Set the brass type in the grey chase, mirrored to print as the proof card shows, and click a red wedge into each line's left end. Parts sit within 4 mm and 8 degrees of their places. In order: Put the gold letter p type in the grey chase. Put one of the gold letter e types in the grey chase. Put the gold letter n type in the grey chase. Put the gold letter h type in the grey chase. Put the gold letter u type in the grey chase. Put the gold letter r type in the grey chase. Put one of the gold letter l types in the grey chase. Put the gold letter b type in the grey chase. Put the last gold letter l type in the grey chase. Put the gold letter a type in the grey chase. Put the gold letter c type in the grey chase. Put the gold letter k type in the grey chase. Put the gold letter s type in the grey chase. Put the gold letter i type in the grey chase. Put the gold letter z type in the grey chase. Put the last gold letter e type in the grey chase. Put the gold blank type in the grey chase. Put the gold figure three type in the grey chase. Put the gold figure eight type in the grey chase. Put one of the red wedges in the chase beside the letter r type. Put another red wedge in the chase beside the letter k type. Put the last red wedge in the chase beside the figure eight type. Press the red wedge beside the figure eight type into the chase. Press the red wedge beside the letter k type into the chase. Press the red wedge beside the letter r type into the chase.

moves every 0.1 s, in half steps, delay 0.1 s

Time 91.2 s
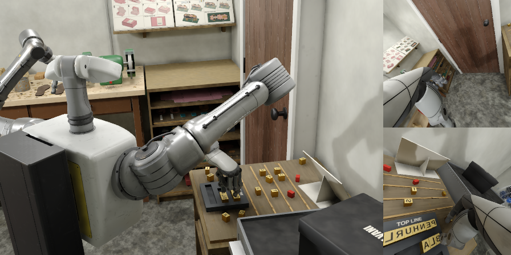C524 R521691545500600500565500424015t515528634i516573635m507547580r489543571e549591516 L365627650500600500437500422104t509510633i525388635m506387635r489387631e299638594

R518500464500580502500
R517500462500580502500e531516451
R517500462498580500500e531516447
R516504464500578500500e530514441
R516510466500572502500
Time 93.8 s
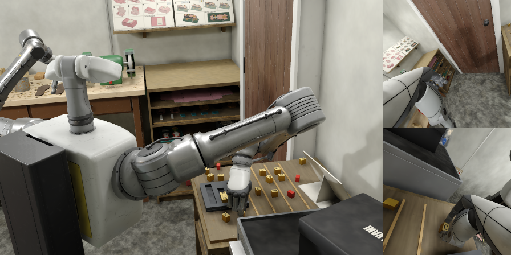C524 R529702532500600500466500406006t516535634i517567635m507547577r489543569e562603495 L365627650500600500437500422104t509510633i525388635m506387635r489387631e299638594

R498454500500502500500t502521493m500500497r500500497
R492446512502516500500t502521493m500500497r500500497e494470489
R484450525506532499500t502521493m500500497r500501497e494474491
R474464546507552497500t502521493m500500497r500501497e496486499
R467478563509568494500t502521493m500500497r500501497
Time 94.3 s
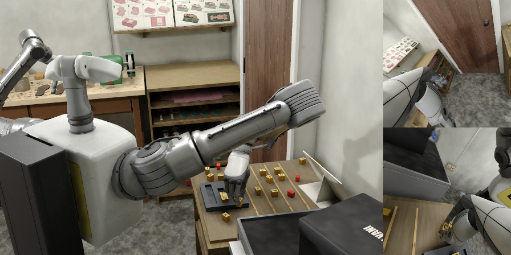C524 R525689540503600504440505420006t516535634i517567635m507547572r489545563e561596492 L365627650500600500437500422104t509510633i525388635m506387635r489387631e299638594

R462492570509574492500t502521493m500500497r500501497
R460498571509576492500t502521493m500500497
R460504569508574490500t502521493m500501497r500501498
R464510566506570491500t502521493r500501499
R473514550505554493500t502521493e491496526
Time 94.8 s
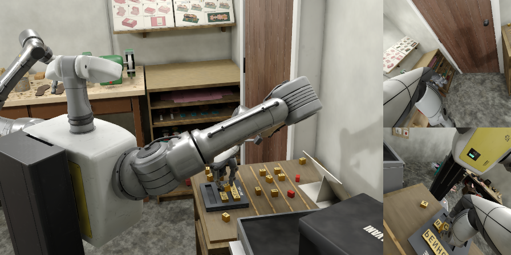C524 R515690559515599502404515475007t516535634i517567635m507548568r489546560e559596498 L365627650500600500437500422104t509510633i525388635m506387635r489387631e299638594

R484514532505534495500t502520493i504479492e492496520
R492510514504516499500t502520493
R496504501502506502500t502520493
Rt502521493
R499498496502500500500t502521493
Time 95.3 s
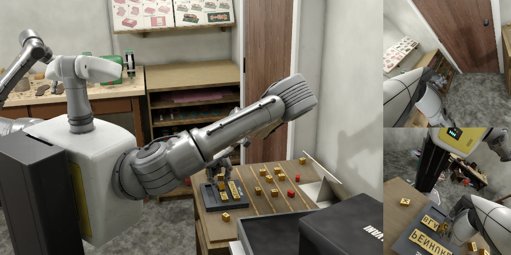C524 R514692562517599502402517487007t516535634i518567635m507548568r489546560e558596500 L365627650500600500437500422104t509510633i525388635m506387635r489387631e299638594

Rt502521493
R500500498t502521493
R502512498502502500500t502521493
R503522495502504500500t502521493
R503520493t502521493
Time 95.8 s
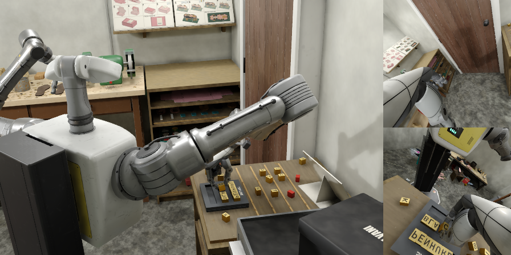C524 R514695562517598503402517488007t516535634i518567635m507548568r489546560e559597500 L365627650500600500437500422104t509510633i525388635m506387635r489387631e299638594

R501514496t502521493
R497508496t502521493
R495504497t502521493
R501502496500500508500t502521493
R507504495497500519500t503521493
